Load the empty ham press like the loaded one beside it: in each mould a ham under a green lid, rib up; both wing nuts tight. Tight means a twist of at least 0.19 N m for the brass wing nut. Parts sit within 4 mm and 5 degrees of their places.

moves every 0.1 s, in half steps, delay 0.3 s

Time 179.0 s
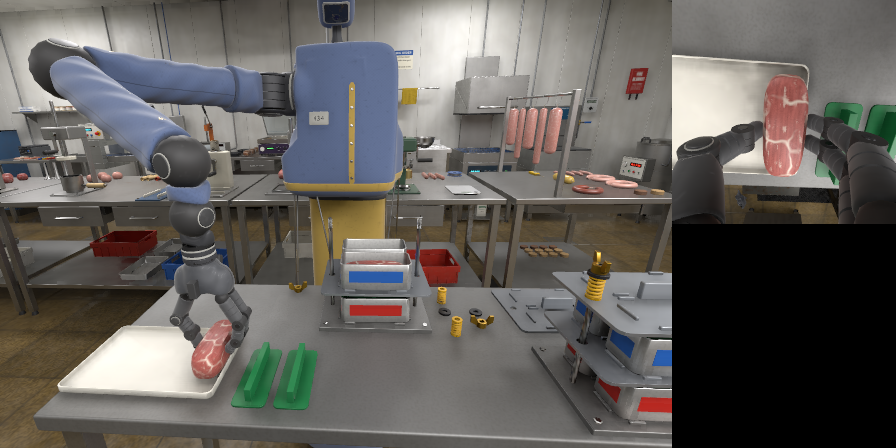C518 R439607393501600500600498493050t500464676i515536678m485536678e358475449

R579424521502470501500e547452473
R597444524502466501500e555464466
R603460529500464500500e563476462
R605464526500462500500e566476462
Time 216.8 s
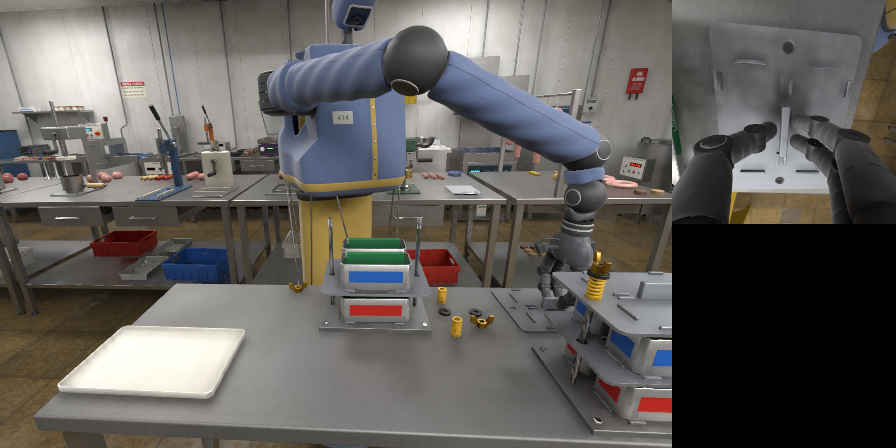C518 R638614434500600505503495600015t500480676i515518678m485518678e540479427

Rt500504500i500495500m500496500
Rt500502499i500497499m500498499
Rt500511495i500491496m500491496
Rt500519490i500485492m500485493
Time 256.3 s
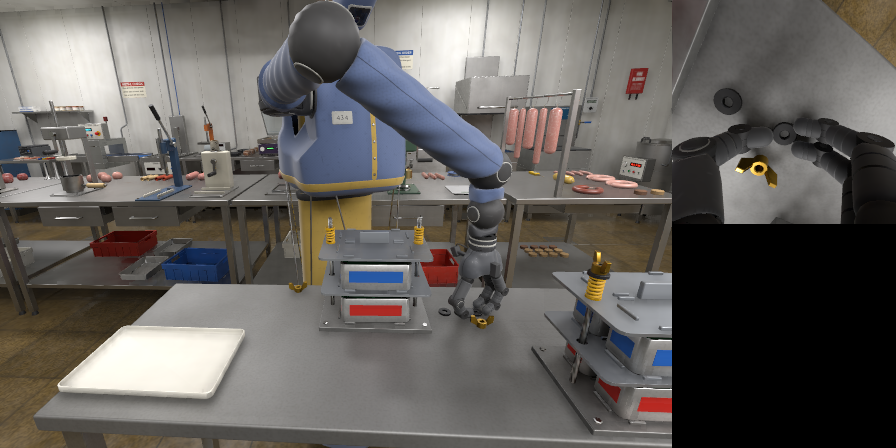C518 R587622432504600502590496544021t500476659i515520660m485519660e498474407

Rt500503497i500498498m500497498
R502500501t500505497i500497498
R502500501t500504498
Rt500505498i500496498m500495498
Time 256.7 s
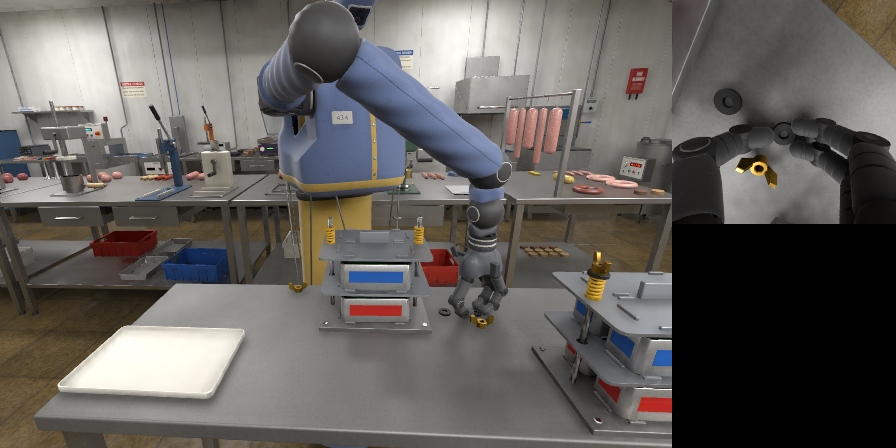C518 R587622432504600502590496544018t500477659i515518660m485518660e498474407

R502500504
hold
hold
R500502503
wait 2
R499476502
R496450502
R490424503502498501500e480448500
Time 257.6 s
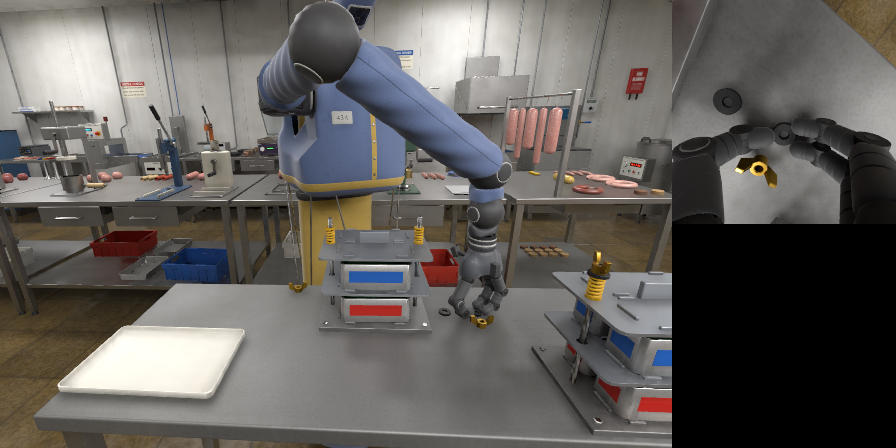C518 R587622432504600501590496544017t500478658i515518660m485518660e498474407

R485408504e472434501
R479398505e469428505
R474398505499500502500
R473396503498498503500
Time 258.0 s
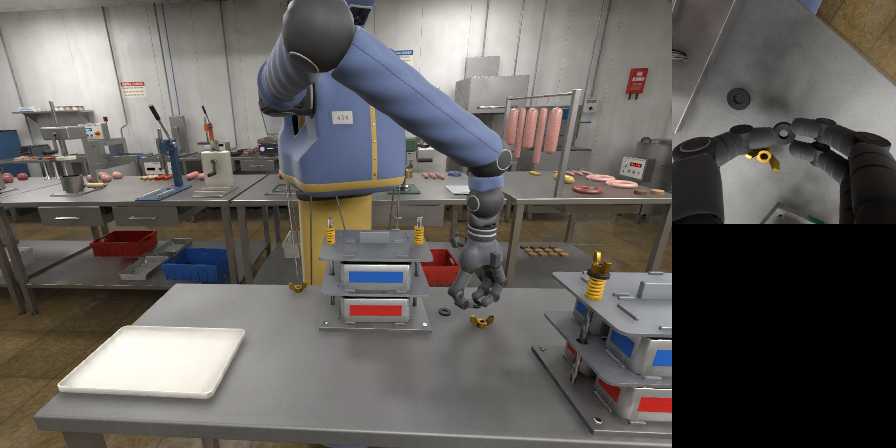C518 R586613432504600502590496544017t500478658i515518660m485517660e495468407

R470398503e460428510
R468398503e456428512
R462400504502498504500e450430513
R456402505e447434515
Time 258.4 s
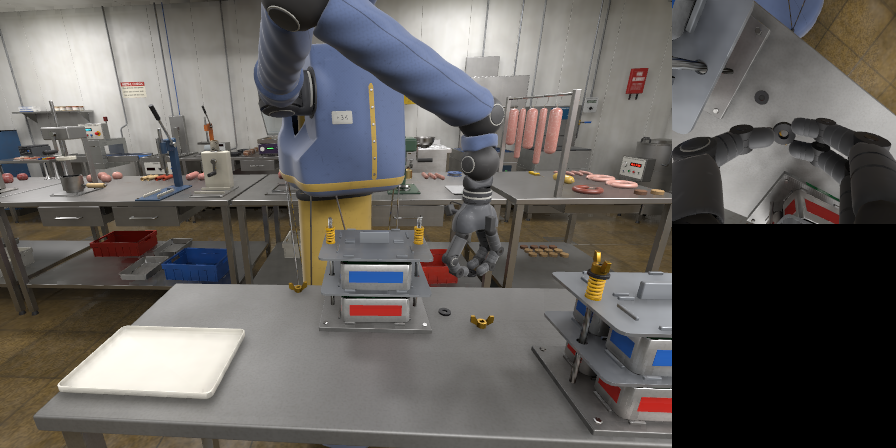C518 R581592433503600501589497545017t500478658i515518660m485517660e487452408

R452408504500498503500
R442414504
R434426506499500504500
R434446506e435462514
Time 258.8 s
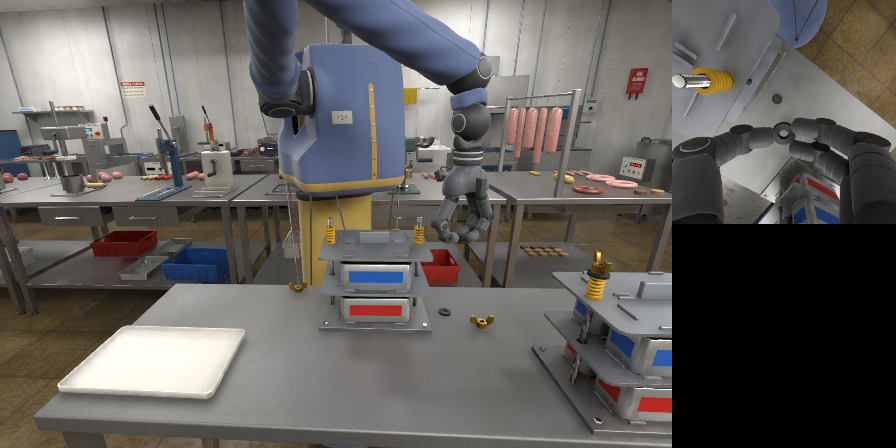C518 R571569433502600501589498546017t500478658i515518660m485517660e473433412

R441468506500498503500e443476510
R459496505
R478514503
R492516504
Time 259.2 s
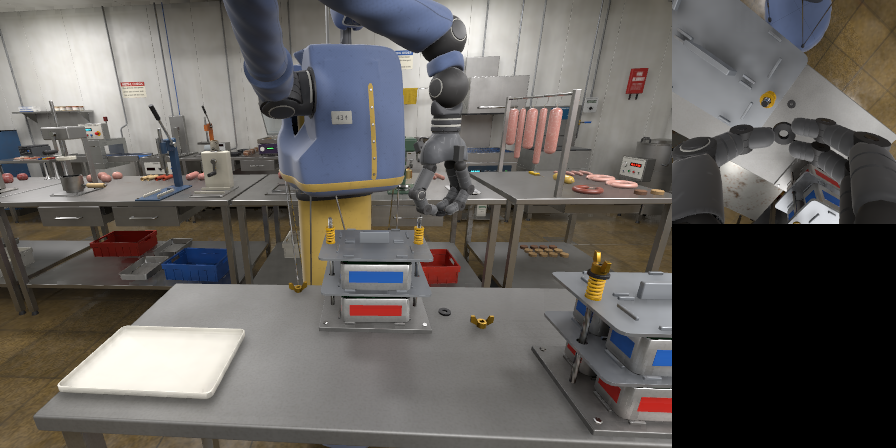C518 R557555433501600500588499547017t500478658i515518660m485517660e458424414

R498504503
hold
hold
hold
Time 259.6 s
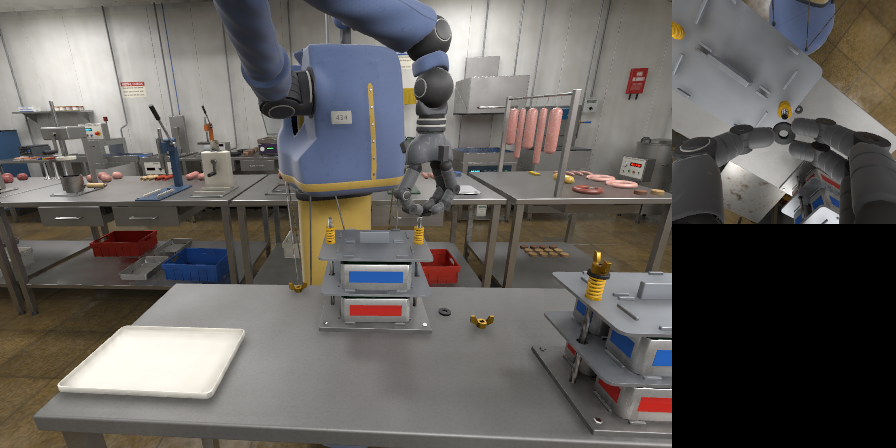C518 R552557434500600501588499547017t500478658i515518660m485517660e456425414

hold
R497502510
R495506521
R493508522499500502500
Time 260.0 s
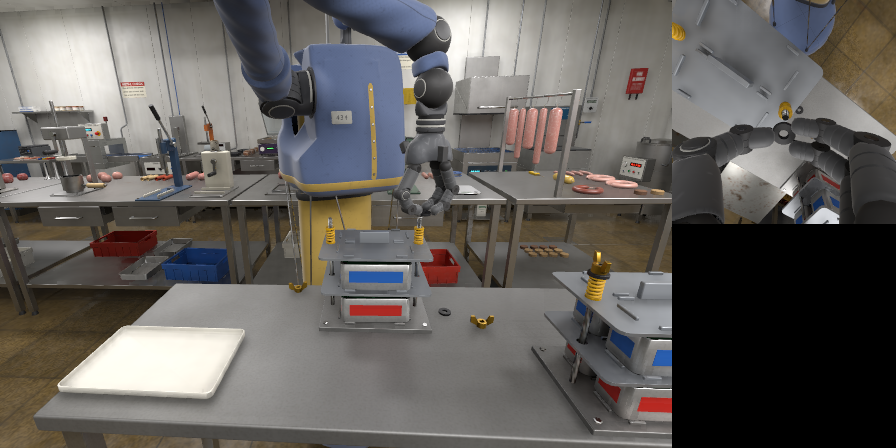C518 R552557434500600500588500547017t500478658i515518660m485517660e456425414

R493506520
R497504515
hold
Rt500504499m500495497
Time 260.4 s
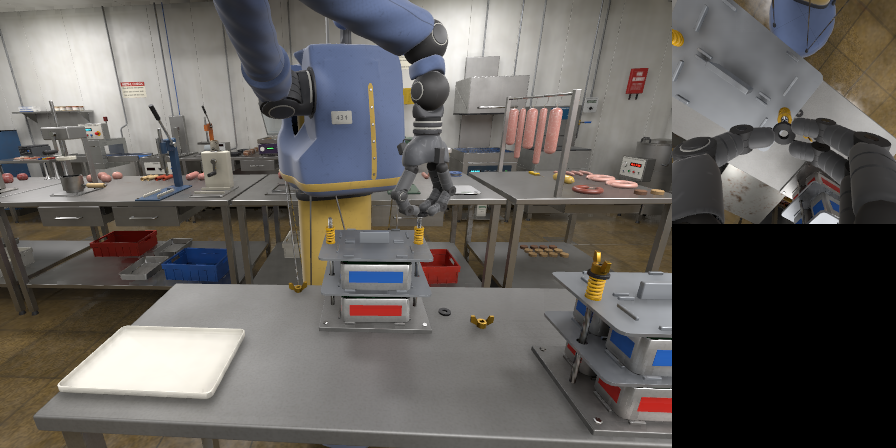C518 R551558437500600500588500547017t500478658i515518660m485517660e456426413

hold
Rt500505498m500496498
R502500501
R503502500
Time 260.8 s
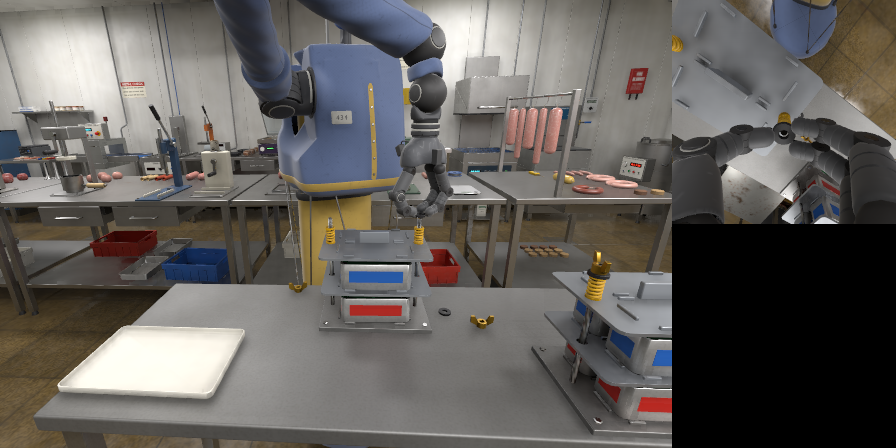C518 R550559438499600500588500547017t500478659i515517660m485517660e456426413

R504504501
R504504501500500497500
R503506502
R500508503500500500500
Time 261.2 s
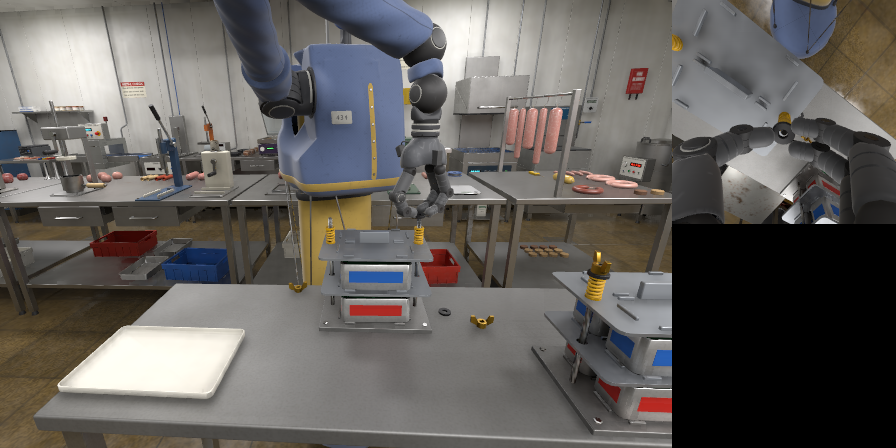C518 R550560438499600500588500547017t500477659i515517660m485517660e457427413

R500510503
R502510501
R502510501
R502508504
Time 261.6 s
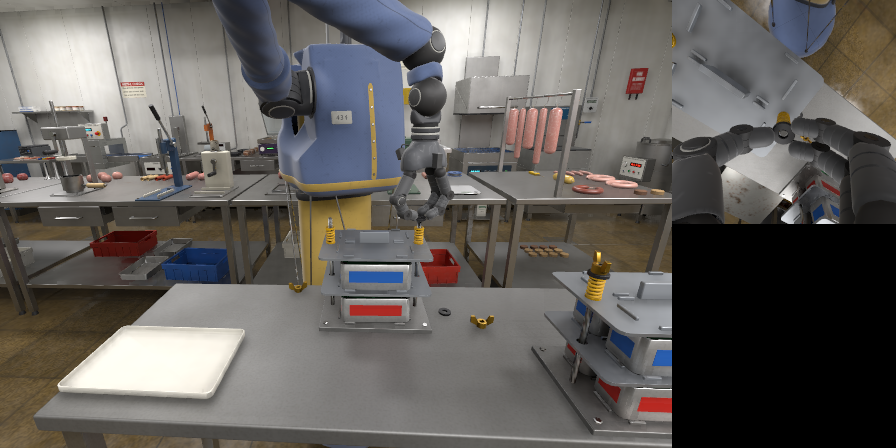C518 R551561438500600500588500547017t500477659i515517660m485517660e456428412

R502508504
R500510503
R500510503
R502510504
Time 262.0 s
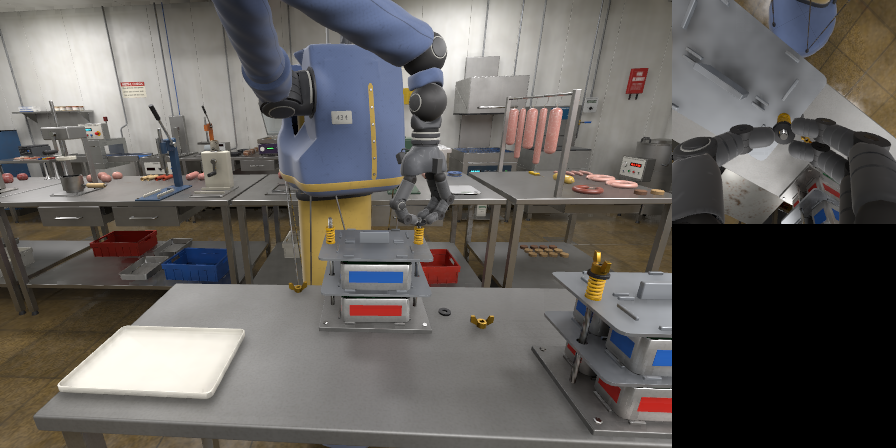C518 R551564437500600500588500547017t500478659i515517660m485517660e457430412

R500498503
hold
hold
hold
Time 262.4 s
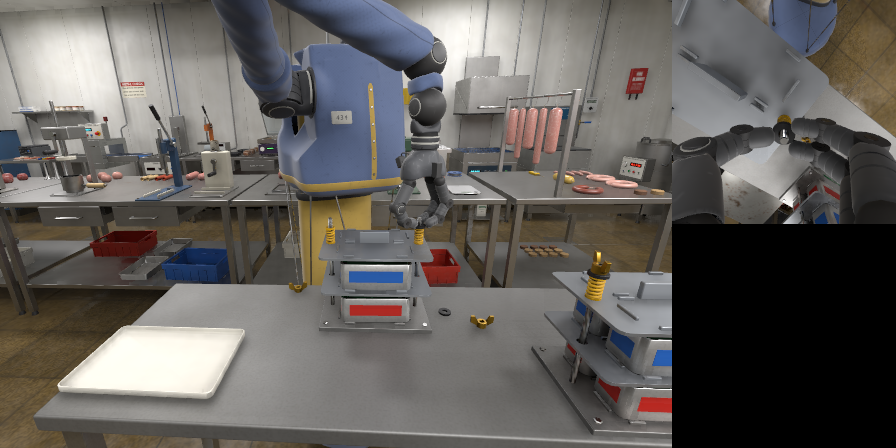C518 R551566437500600500588500547017t500478658i515518660m485517660e457432411

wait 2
R502496504t500502499i500498499m500498499
R502494504t500499500i500501500m500501500
R503492502t500498500i500502500m500502500
R502490501t500497500i500503500m500503500
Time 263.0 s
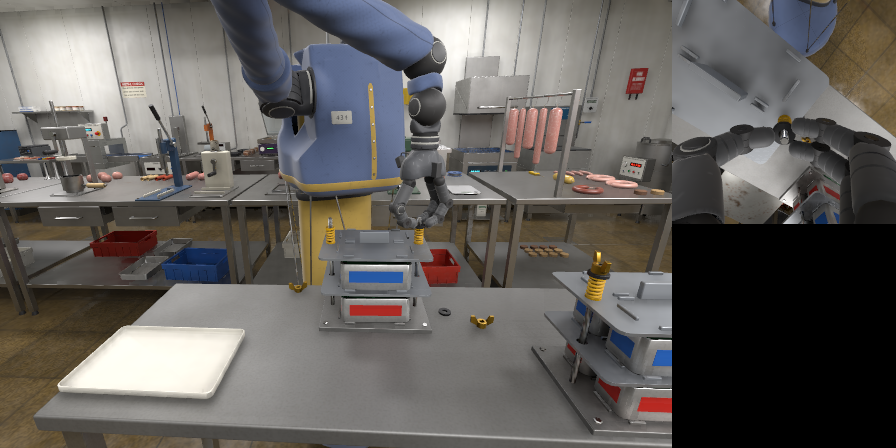C518 R550566437500600500588500547017t500478659i515518660m485517660e457432411

R500484503t500492500i500509500m500510500
R502476504i500510500m500511500
R502472504
R500474503
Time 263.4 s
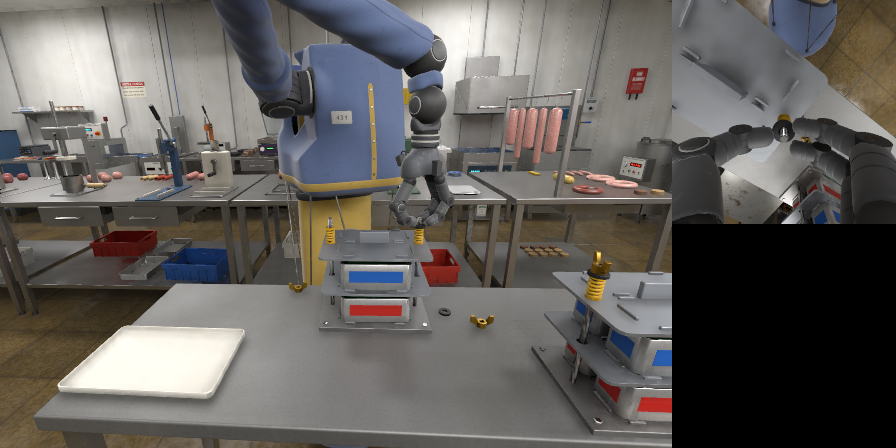C518 R551564437500600500588500547020t500476659i515519660m485519660e457431411

R502484501
hold
R503498502
hold
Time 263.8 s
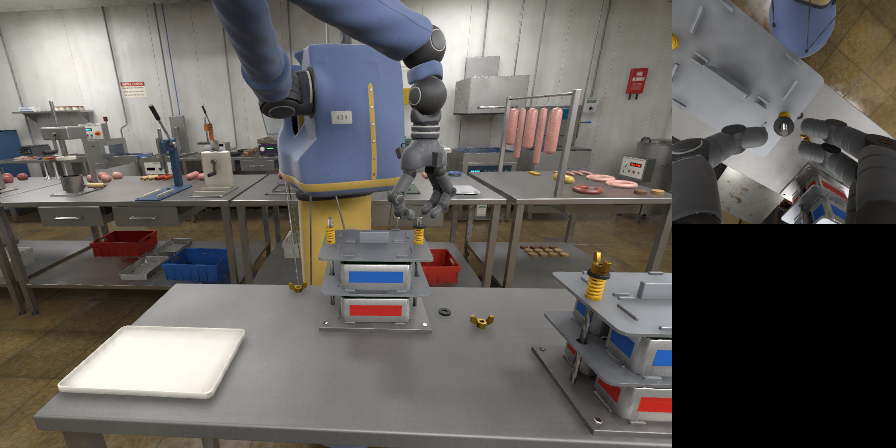C518 R550559437500600500588500547037t500469658i515529660m485529660e455428413

R502494504500498500500
R506480499500488500500
R510468493500478500500e497478510
R517470483500468500500e502476511
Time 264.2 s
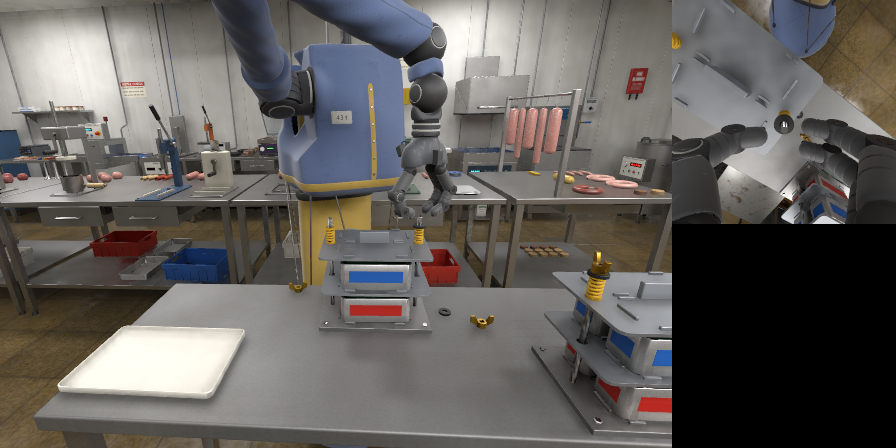C518 R551559437500600500588500547038t500469658i515529660m485529660e455428413

R521480475500464500500e507486508
R523492472500462500500e510496503
R522498474500462500500e513500500
R522502477500462500500e516502499
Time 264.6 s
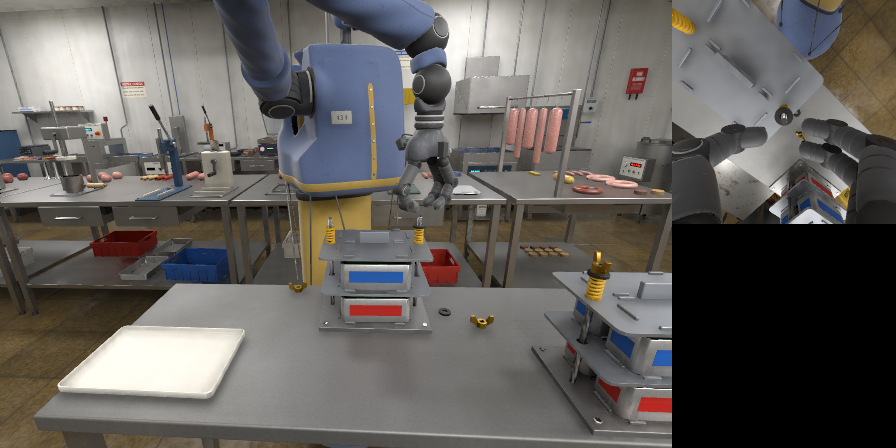C518 R553554434500600500578500563038t500469658i515529660m485529660e456423415

R521504478500462500500e516502499
R521506481500462500500e517504497
R521508481498462499500e517502497
R521512485498462499500e518504499
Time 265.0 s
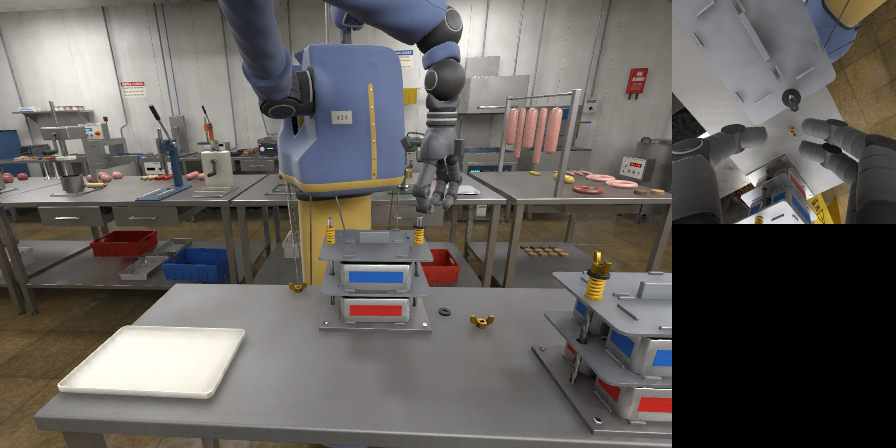C518 R557554428500600501558499582038t500469658i515529660m485529660e460423415

R521514488500462500500e521506498
R522514491501462498500e523506499
R522514494501462498500
R521514495500462500500
